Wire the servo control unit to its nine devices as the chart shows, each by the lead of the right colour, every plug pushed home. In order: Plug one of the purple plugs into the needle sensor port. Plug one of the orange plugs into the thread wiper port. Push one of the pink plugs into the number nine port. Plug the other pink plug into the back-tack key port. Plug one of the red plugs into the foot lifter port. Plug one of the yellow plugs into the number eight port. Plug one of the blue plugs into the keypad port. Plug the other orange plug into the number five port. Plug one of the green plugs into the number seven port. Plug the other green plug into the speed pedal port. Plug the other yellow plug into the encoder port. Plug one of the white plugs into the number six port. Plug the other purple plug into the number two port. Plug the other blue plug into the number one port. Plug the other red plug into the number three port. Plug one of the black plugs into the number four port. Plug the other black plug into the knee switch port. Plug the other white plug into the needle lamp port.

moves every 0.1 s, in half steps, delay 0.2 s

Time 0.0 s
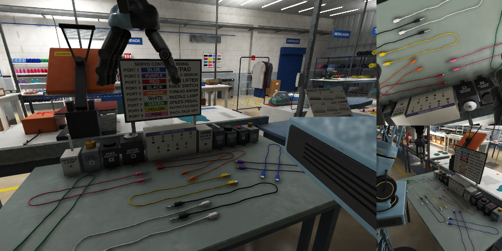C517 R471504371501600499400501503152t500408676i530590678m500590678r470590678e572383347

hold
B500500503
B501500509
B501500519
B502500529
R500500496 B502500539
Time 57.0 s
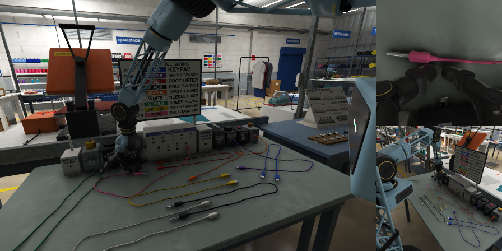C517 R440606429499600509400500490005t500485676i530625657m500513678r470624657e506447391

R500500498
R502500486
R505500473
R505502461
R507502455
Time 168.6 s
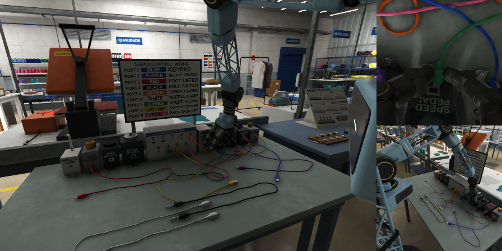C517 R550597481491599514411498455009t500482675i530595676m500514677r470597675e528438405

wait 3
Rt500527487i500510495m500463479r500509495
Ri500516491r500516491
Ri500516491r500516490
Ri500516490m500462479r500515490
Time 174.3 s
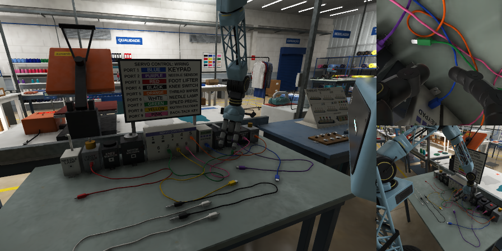C517 R556585468495600506479504402025t500475676i530623659m500523678r470623658e535421401

R503512508499434490500
R501512510499434490500i500503497
R501512512501434490500
R501512512503434492500e518502512
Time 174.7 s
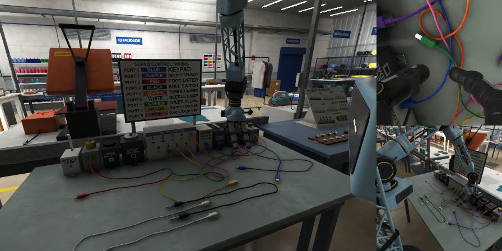C517 R558587469500600503528503404025t500475676i530623659m500523678r470623658e536423403

R502512514503434492500e522498511
R502510514505434491500
R499512512505436493500
R501512512507438493500e517502510
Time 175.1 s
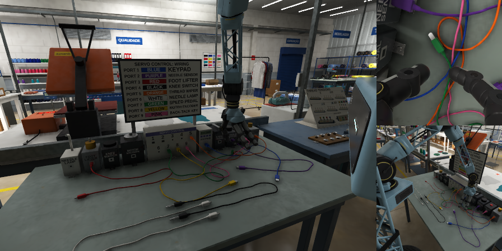C517 R558590472504600506570501429025t500475676i530622659m500523678r470623658e539424405

R504514514507444495500e513504508
R503516512505454495500e518506512
R507516511504464498500e518508514
R517518504504478500500
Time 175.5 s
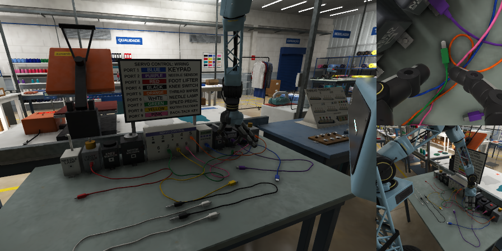C517 R558592474505599511591500459025t500475676i530622659m500523678r470623658e542424407

R521518493
R515510492
R506502497
hold
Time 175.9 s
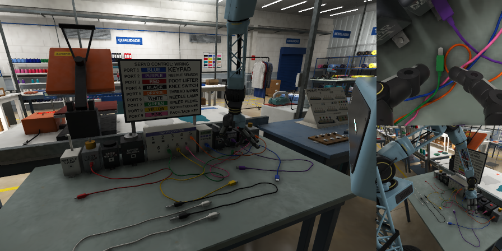C517 R562596474504599513596500472025t500475676i530622659m500523678r470623658e547426410

hold
R500512500
R500524498
R500536498498498498500
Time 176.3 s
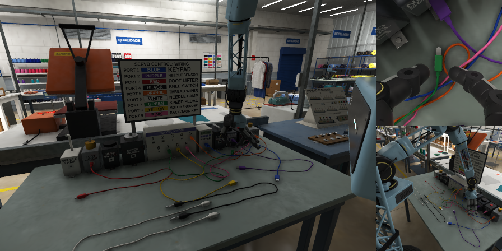C517 R562596474504599514596500472025t500475676i530622659m500523678r470623658e547425410

R500538500
R500534498
R502522500
R502512500
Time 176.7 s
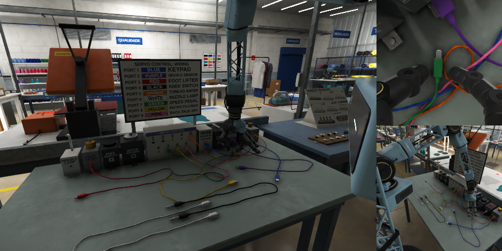C517 R562604474504599512596499472025t500475676i530622659m500523678r470623658e547431413

Rm500499500
hold
hold
hold
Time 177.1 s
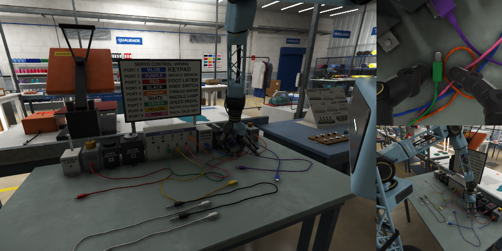C517 R562606474504599513596499472024t500475676i530622659m500522678r470623658e547433414

R498502500
hold
R500502500m500500501
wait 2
Rt500501501i500502498m500498500r500501499
Rt500504501m500494500
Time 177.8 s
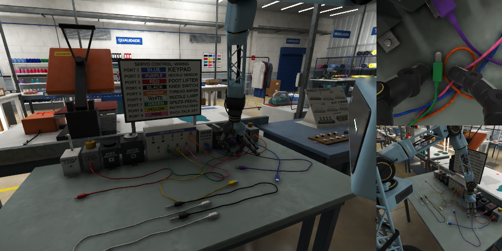C517 R562606474504599513596499473024t500475675i530622659m500522678r470623658e547434414

Rt500504500
Rt500505500i500503497m500494500r500502498
Rt500506500m500494500
Rm500494500
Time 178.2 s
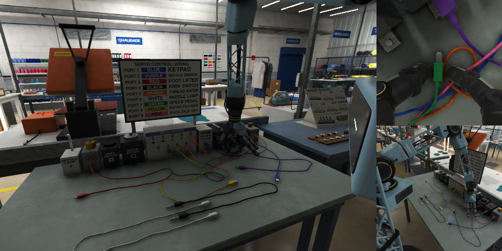C517 R562606474504599513596499473017t500477676i530621660m500517678r470622659e547433414

Rt500506500m500494500
Rt500505498m500493497
Rt500512495i500500499m500483492r500499500
Rt500518492i500497503m500473486r500496504
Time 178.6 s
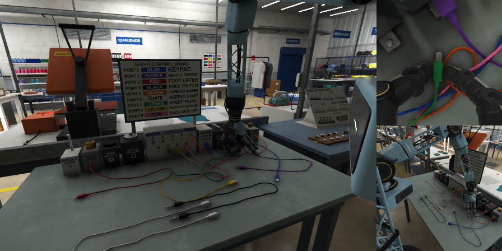C517 R562606474504599513596500473010t500481677i530621660m500514679r470622660e547433414

Rt500519492i500494505m500471486r500493506
Ri500493505m500472486r500493505
Ri500493505r500493505
Ri500494504r500493505
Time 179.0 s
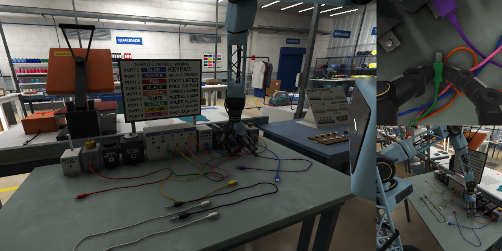C517 R562606474504599513596500473007t500482676i530617664m500512678r470617664e547433414

Ri500494504r500493505
hold
Ri500495503r500499501
R502500498
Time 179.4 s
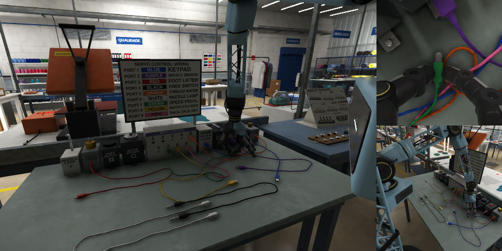C517 R562606474504599513596500473007t500482676i530609669m500512678r470609670e547433414

R503488494
R505476489i500497501
R511476474t500516493i500497501m500475488
R519488455t500511496i500496502m500483493
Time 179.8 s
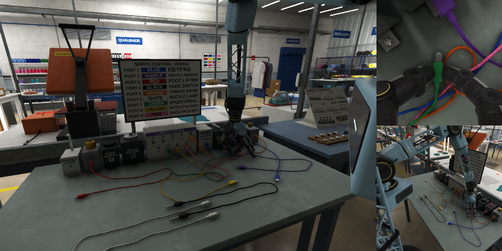C517 R562604473504599513596499473007t500483676i530604672m500512678r470606671e548431413

R522498449t500509497i500495502m500486494
R524500447i500495502
R522500447
R524500447i500497501
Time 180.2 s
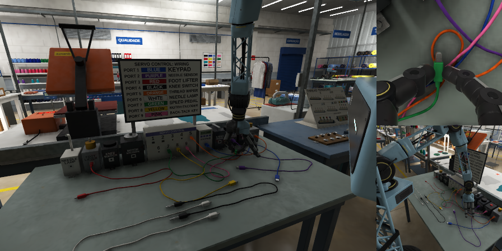C517 R566602465504599513596499473007t500482676i530598675m500513679r470606671e554425413

R524504449
R518508453
R512518468
R506524485
